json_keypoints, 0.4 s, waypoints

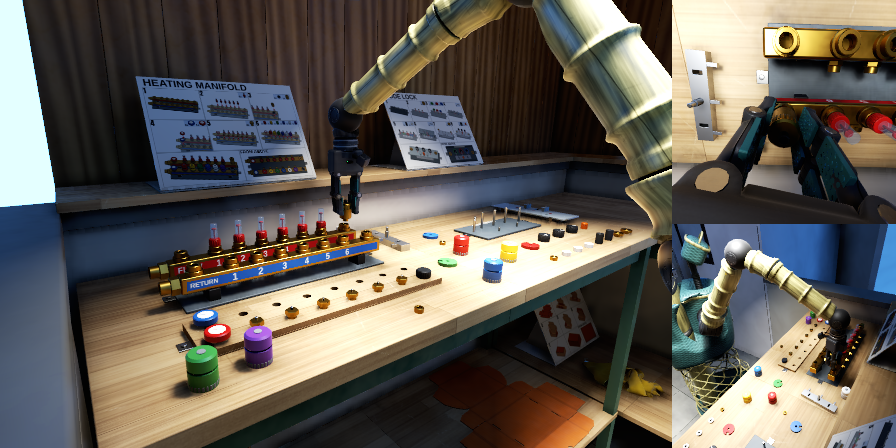R 590 -733 1009, -1 1 -100, 92 39 -1, 29. Base. Camera 555 281 1218, 6 -97 -25, -100 -6 0
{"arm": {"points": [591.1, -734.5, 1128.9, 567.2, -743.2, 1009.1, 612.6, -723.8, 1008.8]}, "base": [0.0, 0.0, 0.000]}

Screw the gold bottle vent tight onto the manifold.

{"arm": {"points": [595.4, -738.9, 1125.6, 585.8, -742.6, 1005.6, 604.2, -734.8, 1005.6]}, "base": [0.1, 0.0, 0.000]}
